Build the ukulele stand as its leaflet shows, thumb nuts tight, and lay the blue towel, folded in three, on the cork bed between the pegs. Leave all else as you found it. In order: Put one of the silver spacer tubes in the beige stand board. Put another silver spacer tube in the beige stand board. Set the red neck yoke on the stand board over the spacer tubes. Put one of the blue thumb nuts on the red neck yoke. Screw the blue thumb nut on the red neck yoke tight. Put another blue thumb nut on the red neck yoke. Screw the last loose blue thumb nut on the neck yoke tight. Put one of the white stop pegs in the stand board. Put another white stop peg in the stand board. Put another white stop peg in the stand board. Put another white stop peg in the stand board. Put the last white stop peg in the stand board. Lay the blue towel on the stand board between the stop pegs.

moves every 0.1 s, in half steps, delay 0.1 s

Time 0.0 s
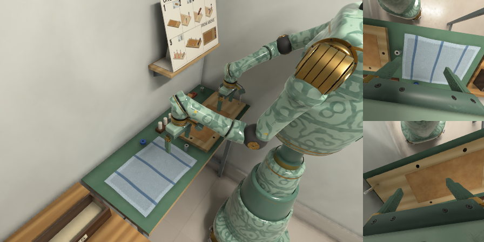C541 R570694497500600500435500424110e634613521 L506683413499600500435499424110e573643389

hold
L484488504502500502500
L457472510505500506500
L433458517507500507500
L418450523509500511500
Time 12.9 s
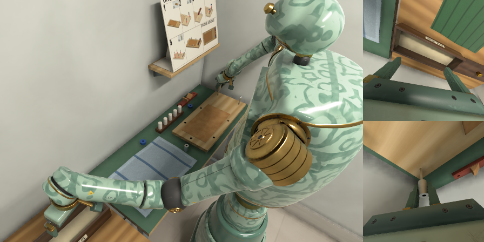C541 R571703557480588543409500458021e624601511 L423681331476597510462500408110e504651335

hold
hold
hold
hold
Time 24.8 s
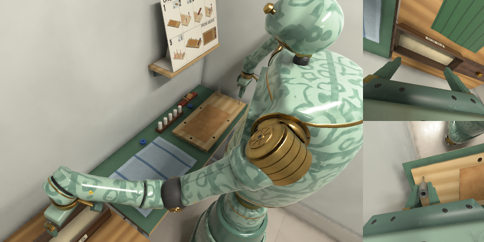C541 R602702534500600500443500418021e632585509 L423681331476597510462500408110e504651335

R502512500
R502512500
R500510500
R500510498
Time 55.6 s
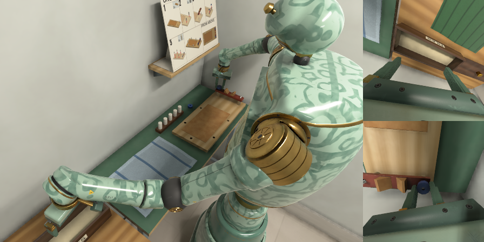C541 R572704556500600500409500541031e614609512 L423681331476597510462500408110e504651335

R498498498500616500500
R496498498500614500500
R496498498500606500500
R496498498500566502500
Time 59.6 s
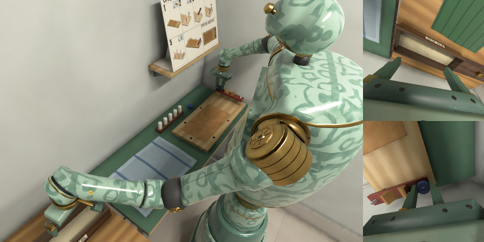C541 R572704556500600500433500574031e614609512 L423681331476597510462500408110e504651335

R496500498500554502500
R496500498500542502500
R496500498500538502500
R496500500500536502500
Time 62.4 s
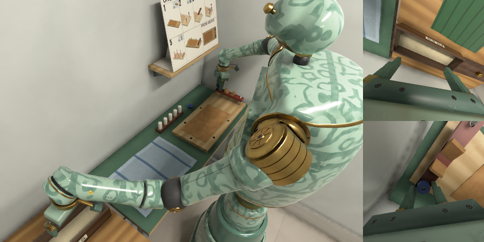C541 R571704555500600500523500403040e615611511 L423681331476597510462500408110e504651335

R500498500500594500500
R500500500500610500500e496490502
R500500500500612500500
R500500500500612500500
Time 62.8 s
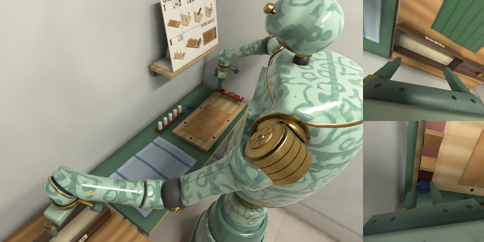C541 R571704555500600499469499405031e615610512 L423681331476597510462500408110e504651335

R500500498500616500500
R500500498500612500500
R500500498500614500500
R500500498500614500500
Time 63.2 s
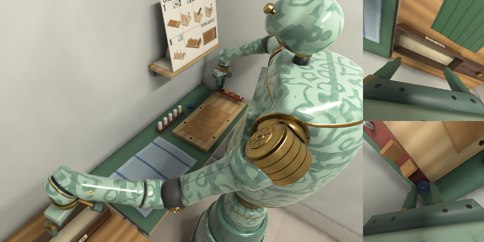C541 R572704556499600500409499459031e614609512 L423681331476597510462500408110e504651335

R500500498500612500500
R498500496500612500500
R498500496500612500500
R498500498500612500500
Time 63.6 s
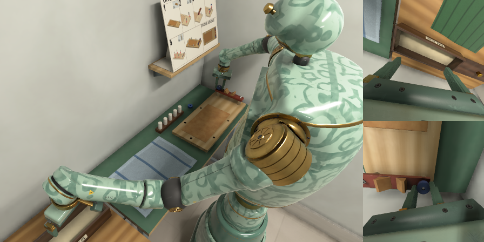C541 R572704556499600500409499541031e615609512 L423681331476597510462500408110e504651335

R496500498500614500500
R496500498498614500500
R496500498498604500500
R496500498500568500500
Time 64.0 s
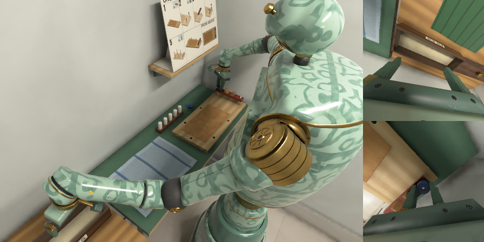C541 R572704555500600500459500591031e614609512 L423681331476597510462500408110e504651335

R496500498500518502510
R496500500500458502500
R498498500500410500500
R500498500500388500500
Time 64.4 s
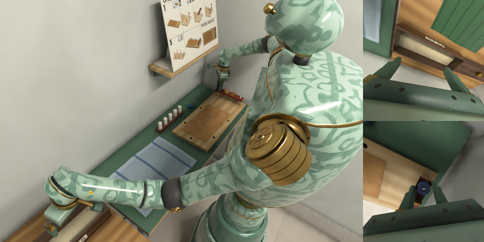C541 R571704555499600500485500599041e614609512 L423681331476597510462500408110e504651335

R502500500500388500500
R502500500500388500500e498496500
R500500500500386500500
R500498500500386500500
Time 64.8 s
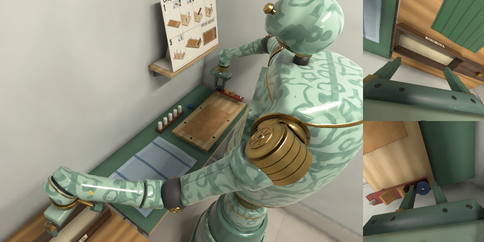C541 R571704555500600500417500556041e614609512 L423681331476597510462500408110e504651335

R500500498500386500500
R502498500500386500500
R500498500500388500500
R502500500500388500500
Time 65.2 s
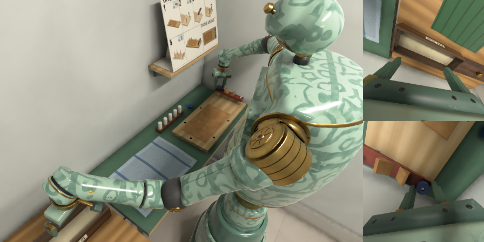C541 R571704555500600500403499476041e614610512 L423681331476597510462500408110e504651335

R500500498500388500500
R500498500500386500500
R500500500500388500500
R500500500500386500500
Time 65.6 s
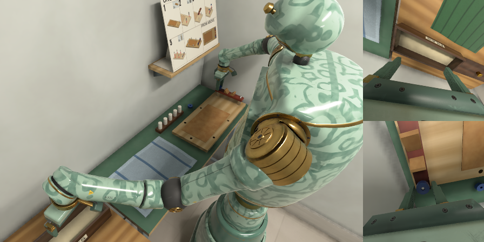C541 R571704555500600500453500412041e615610512 L423681331476597510462500408110e504651335

R502500500500394500500
R502498500500432500500
hold
hold
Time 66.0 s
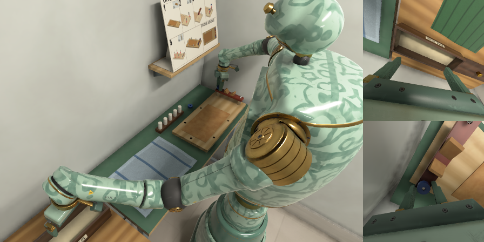C541 R571704555500600499521499402041e615611511 L423681331476597510462500408110e504651335

hold
R500500500500546500460
R500500500500592500500
R500500500500612500500e496490502
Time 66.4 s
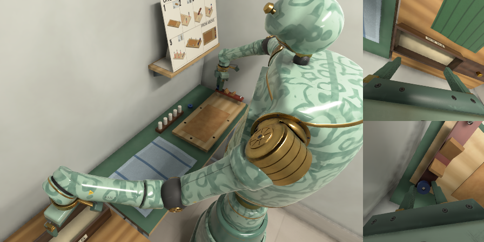C541 R571704555500600499510499401033e615611511 L423681331476597510462500408110e504651335

R500498500502614500500
R500498500502614500500
R500500498500614500500
R500500498500614500500
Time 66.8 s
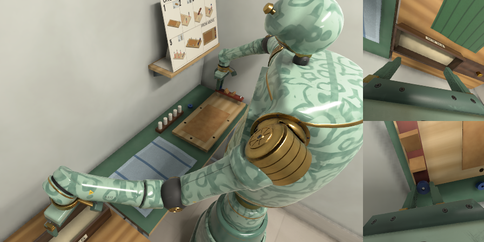C541 R571704556500600500434499425030e614610512 L423681331476597510462500408110e504651335

R500500498500614500500
R500500498500612500500
R498500498500612500500
R498500498500612500500
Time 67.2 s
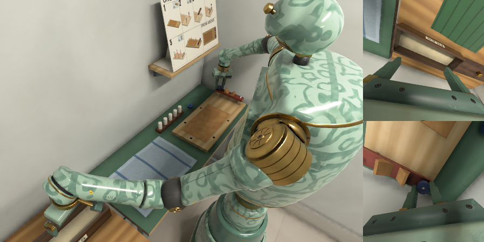C541 R572704556500600500400500500030e614609512 L423681331476597510462500408110e504651335

R498500498500614500500
R498500498500612500500
R498500498500612500500
R496500498500614500500
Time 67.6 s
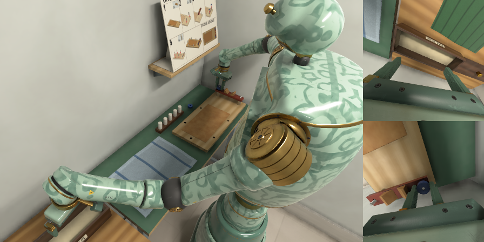C541 R572704556500600500433500574030e614609512 L423681331476597510462500408110e504651335

R496500498500608500500
R496500498500566500500
R496500500500518500510
R496500500500458500500
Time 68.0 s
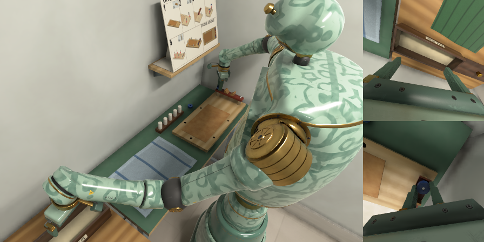C541 R572704555500600500496500600030e614609512 L423681331476597510462500408110e504651335

R500498500500412500500
R502498498500392500500
R502498500500386500500
R500500500500386500500e498498500
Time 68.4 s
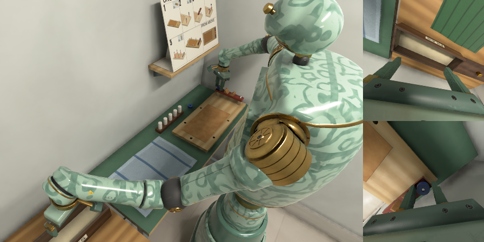C541 R571704555500600500448500585040e614609512 L423681331476597510462500408110e504651335

R500500500500386500500
R500498500500386500500
R502500500500386500500
R500500500500386500500
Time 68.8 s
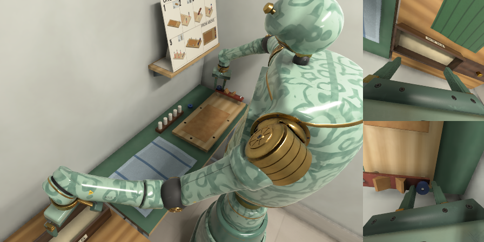C541 R571704555500600500402500518040e614609512 L423681331476597510462500408110e504651335

R500500500500386500500
R500498498500388500500
R502498498500388500500
R502498500500386500500
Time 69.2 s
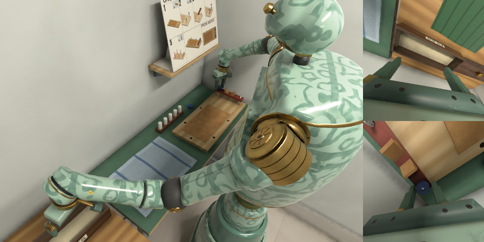C541 R571704555499600500421499439040e615610512 L423681331476597510462500408110e504651335

R500500500500386500500
R500500500500386500500
R500500500500394500500
R500498500502434500500
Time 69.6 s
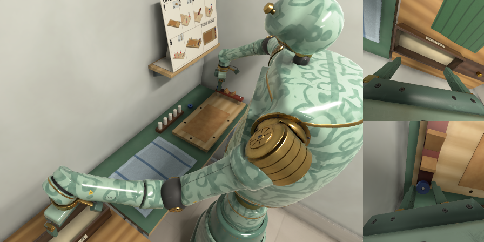C541 R571704555499600499493499400040e615611511 L423681331476597510462500408110e504651335

R500498500502474500500
hold
R502500500
R502500500500508500460
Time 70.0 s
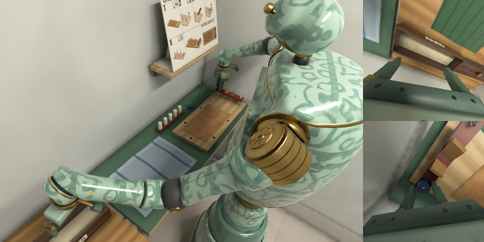C541 R571704555500600500523500403040e615611511 L423681331476597510462500408110e504651335

R502500500500548500500e496494502
R500498500500590500500
R500498500500610500500
R500498500500612500500
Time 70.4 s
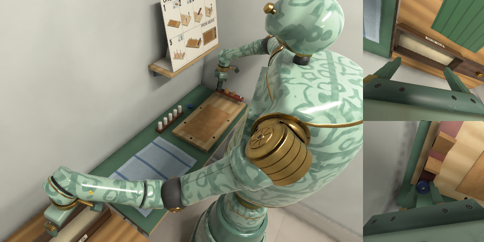C541 R571704555500600500490500401031e615610512 L423681331476597510462500408110e504651335

R500498500500614500500
R500500498500614500500
R500500498500614500500
R500500498500614500500
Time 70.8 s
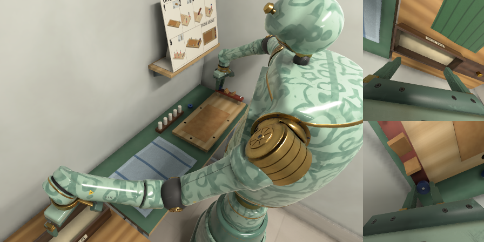C541 R571704556500600500419500441031e614610512 L423681331476597510462500408110e504651335

R500500498500614500500
R498500498500612500500
R498500498500614500500
R498500498500612500500
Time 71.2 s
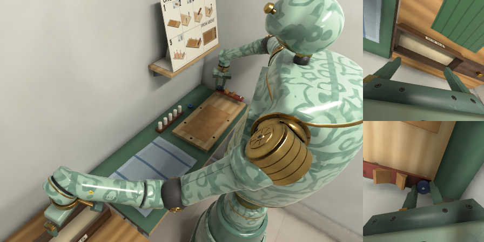C541 R572704556500600500402500521031e614610512 L423681331476597510462500408110e504651335

R498500498500612500500
R498500498500614500500
R496500498500612500500e494494503
R496500498500604500500
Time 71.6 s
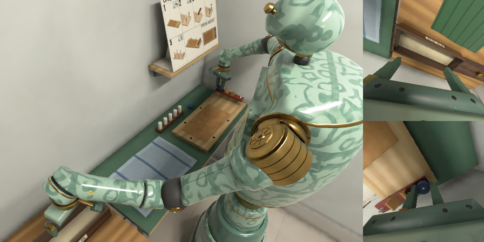C541 R572704555500600500450500587031e614610512 L423681331476597510462500408110e504651335

R496500498500566500500
R496500498500518502510
R496500500500458502500
R496500500500412500500
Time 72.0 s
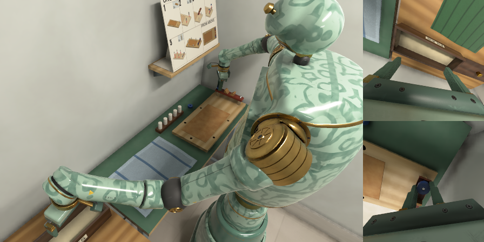C541 R572704555500600500496500600032e614609512 L423681331476597510462500408110e504651335

R500498500500390500500
R502498498500388500500
R502500500500388500500
R500500500500388500500
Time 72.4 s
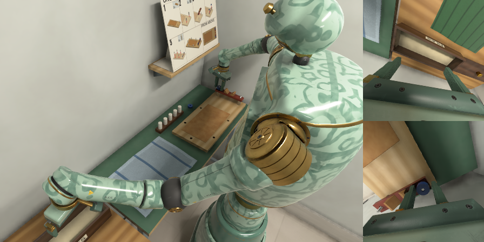C541 R571704555500600500430500572041e614609512 L423681331476597510462500408110e504651335

R500500500500388500500
R500498500500386500500
R502498500500386500500
R502498498500386500500
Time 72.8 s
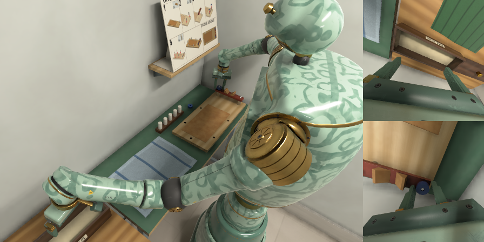C541 R571705555500600500400500497041e614610512 L423681331476597510462500408110e504651335

R500500500500388500500
R500500500500386500500e498498500
R500500500500386500500
R500498500500388500500
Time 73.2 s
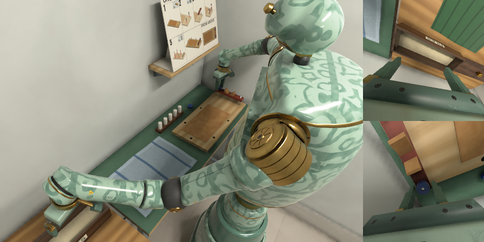C541 R571705555500600500436500423041e614610512 L423681331476597510462500408110e504651335

R502500500500388500500
R502500500500394500500
R500498500500432500500
R500498498500474500500
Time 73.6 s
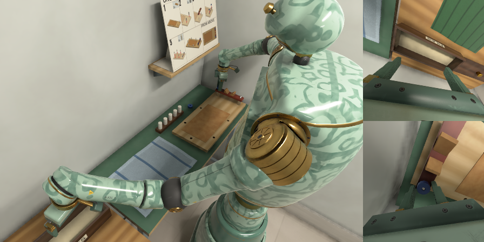C541 R571705555500600500511500401041e615611512 L423681331476597510462500408110e504651335

hold
hold
R502500500500548500460
R502500500500594500500
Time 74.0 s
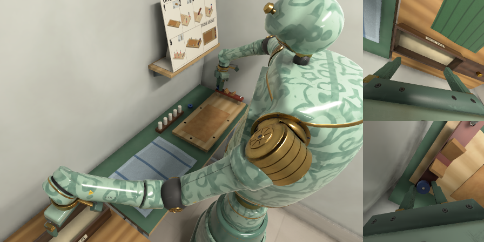C541 R571704555500600500523500403041e615611512 L423681331476597510462500408110e504651335

R500500500500612500500
R500500500500606500500
R500498500500496500500
hold
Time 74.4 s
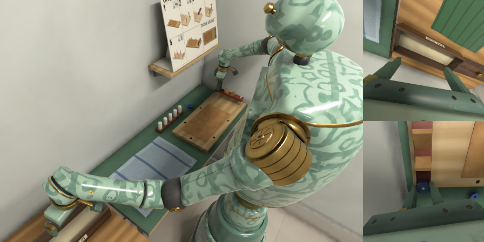C541 R571705555500600500452500412031e615611512 L423681331476597510462500408110e504651335

hold
hold
hold
R502500500500514500500
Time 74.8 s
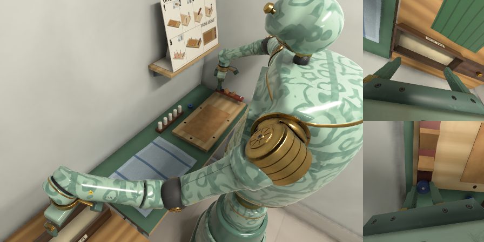C541 R571705555500600500471500404030e615611511 L423681331476597510462500408110e504651335

R502500500500528500500
R502500500500538500500
R500500498500542500500
R500500498500542500500
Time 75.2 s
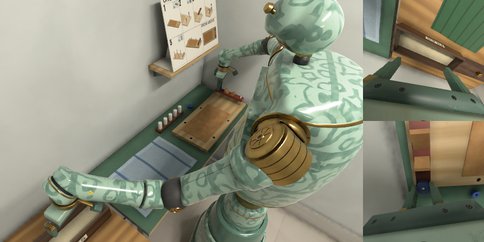C541 R572705555500600500454500411030e615611511 L423681331476597510462500408110e504651335

R500500500500540500500
R500498498500540500500
R500498498500540500500
R500498498500540500500
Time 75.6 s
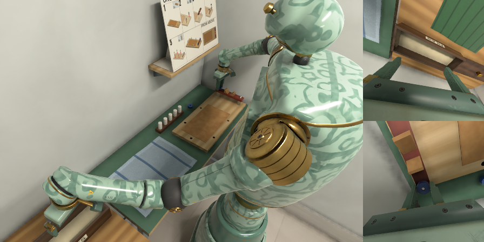C541 R571705556500600500430500428031e615611512 L423681331476597510462500408110e504651335

R500500498500538500500
R500500498500538500500
R500500500500538500500
R500500498500540500500
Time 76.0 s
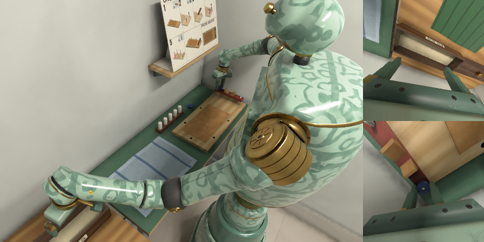C541 R572705556500600500414500450031e615611512 L423681331476597510462500408110e504651335

R500498498500538502500
R498498498500524502500
hold
hold
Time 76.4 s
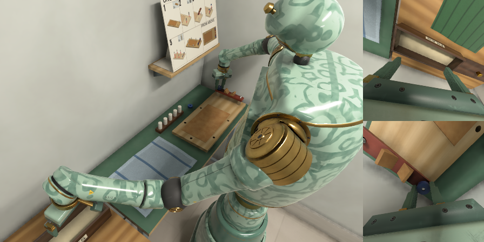C541 R572705555500600500405500469031e615610512 L423681331476597510462500408110e504651335

R498498498500502500511
hold
hold
hold
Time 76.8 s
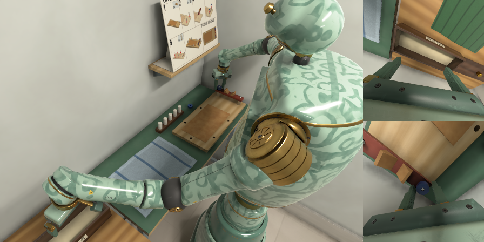C541 R571704555500600500405500469042e615610512 L423681331476597510462500408110e504651335

R502500502500494500500
R502500502500464500500
R502500500500430500500
R500500498500414500500
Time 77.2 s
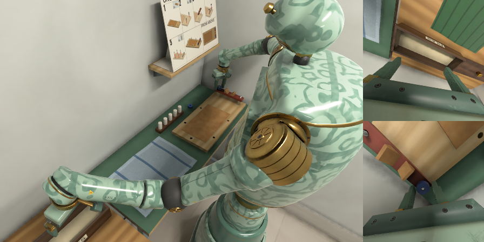C541 R571704555500600500412500453042e615611512 L423681331476597510462500408110e504651335

R500500498500416500500
R500498500500446500500
hold
hold
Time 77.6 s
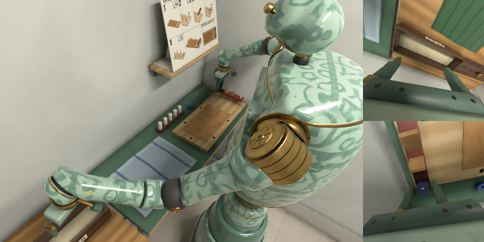C541 R571704555500600500444500417042e615611511 L423681331476597510462500408110e504651335

hold
R499480494502500502500
R495460486503500506500
R487454473505500510500
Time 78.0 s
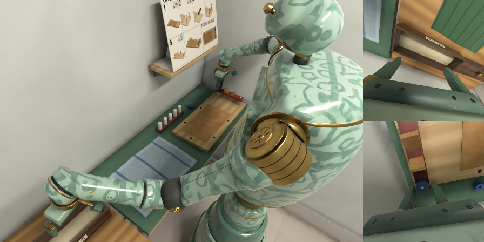C541 R571702555499600501444500417042e616610512 L423681331476597510462500408110e504651335

R480462460507500511500
R471480453509500513500
R465504449507500513508
R452526443505500510500
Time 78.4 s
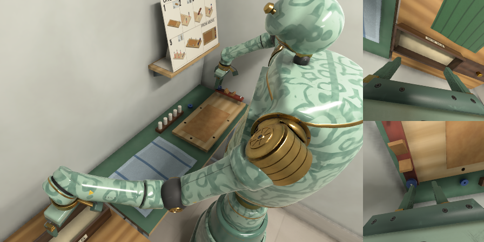C541 R566696546490599507444500417042e622600512 L423681331476597510462500408110e504651335

R439540434
R429542433500500500500
R421540434e452558499
R416538442498500498500
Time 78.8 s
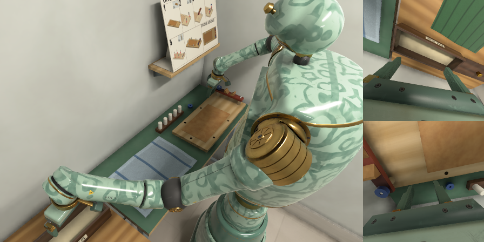C541 R552704533488599509444500417050e619607512 L423681331476597510462500408110e504651335

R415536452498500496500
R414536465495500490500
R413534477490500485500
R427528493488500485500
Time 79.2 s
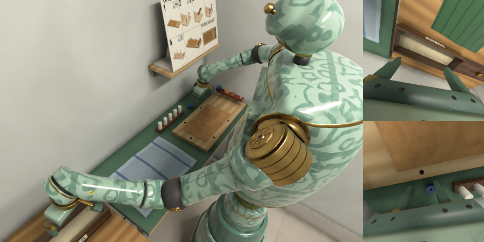C541 R534712524493600505444500417050e604621509 L423681331476597510462500408110e504651335

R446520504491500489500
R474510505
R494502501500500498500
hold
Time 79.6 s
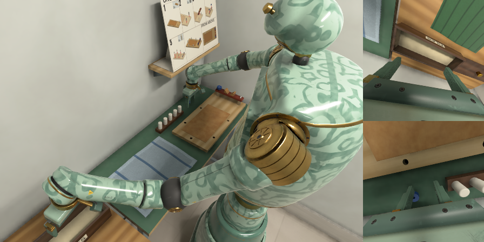C541 R524716524500600500444500417050e587629505 L422681331476597510462500408110e504651335

hold
R500494516507500509500
R497490532514500519500
R491488549516500522500
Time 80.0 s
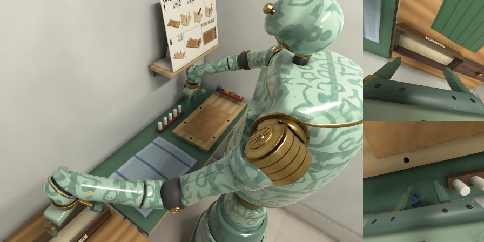C541 R524715526496600503444500417050e588628505 L422681331476597510462500408110e504651335

R484492558515500525500
R484502560512500519500
R489508553509502511500
R495506533
